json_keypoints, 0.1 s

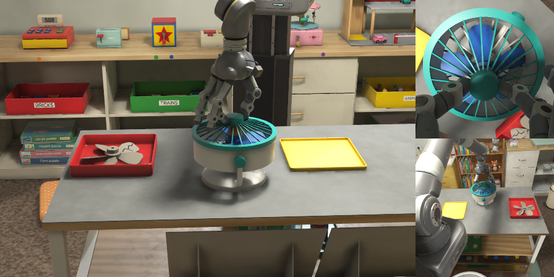R 768 81 189, 1 0 -100, 75 -66 1, 40, tips 0 -33 175, 30 95 176, 0 29 177, -30 94 176. Base. Camera 2265 425 747, -89 -25 -38, -27 96 -1
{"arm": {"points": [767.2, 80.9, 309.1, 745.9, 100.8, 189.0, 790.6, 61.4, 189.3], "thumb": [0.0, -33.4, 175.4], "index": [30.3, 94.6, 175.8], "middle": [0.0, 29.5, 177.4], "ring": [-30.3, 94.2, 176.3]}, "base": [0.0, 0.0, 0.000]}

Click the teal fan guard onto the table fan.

{"arm": {"points": [767.7, 81.1, 293.1, 751.4, 96.0, 173.1, 785.0, 66.4, 173.2], "thumb": [0.0, -18.1, 170.6], "middle": [0.0, 5.7, 169.8], "ring": [-30.3, 94.1, 176.3]}, "base": [0.1, 0.0, 0.000]}
